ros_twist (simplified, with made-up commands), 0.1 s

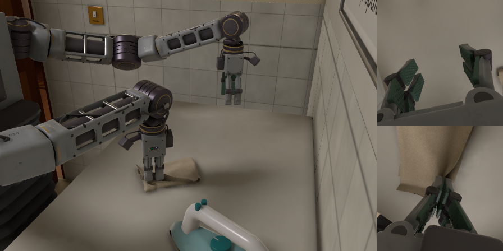R 561 85 40, -7 12 -99, 45 -88 -14, 2. L 698 442 139, 0 0 -100, 34 -94 0, 76. Camera 872 -640 584, -25 85 -46, 96 28 0

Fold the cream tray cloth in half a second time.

right_twist: {linear: {x: 0.025, y: -0.034, z: -0.006}, angular: {x: 0.51, y: 0.26, z: 0.20}}
right_gripper: {position: 0.003}
left_twist: {linear: {x: 0.000, y: 0.001, z: 0.000}, angular: {x: 0.00, y: 0.00, z: 0.00}}
left_gripper: {position: 0.076}
